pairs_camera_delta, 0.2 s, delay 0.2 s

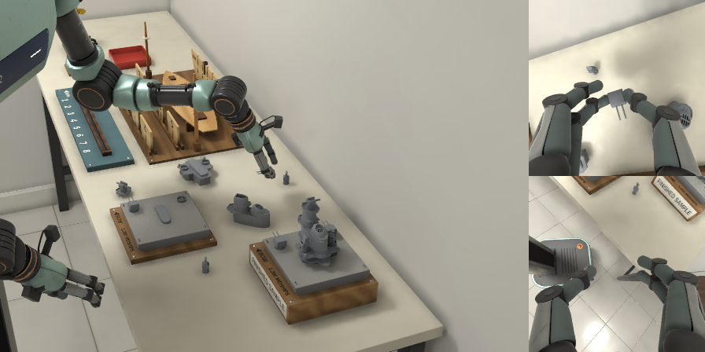R -331 211 1391, 37 44 82, 91 -1 -41, 57, tips 0 -38 145, 12 37 147, -12 37 147. L 14 -18 1882, 40 68 62, 9 64 -76, 21, tips 0 17 146, 12 -27 146, -12 -16 147. Base. Camera 1041, 1 -86 -52

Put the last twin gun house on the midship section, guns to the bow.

R: position x=+0 y=+0 z=+0 grip=+1 thumb thumb_x=+0 thumb_y=+0 thumb_z=+0 index index_x=+0 index_y=+0 index_z=+0 middle middle_x=+0 middle_y=+0 middle_z=+0 | L: position x=-39 y=-1 z=-16 rotation rx=-0.3 ry=+15.0 rz=+9.0 grip=-15 thumb thumb_x=+0 thumb_y=-9 thumb_z=-3 index index_x=+0 index_y=+0 index_z=+0 middle middle_x=+0 middle_y=+14 middle_z=-5 | base forward=+0 left=+0 turn_left=+0.0
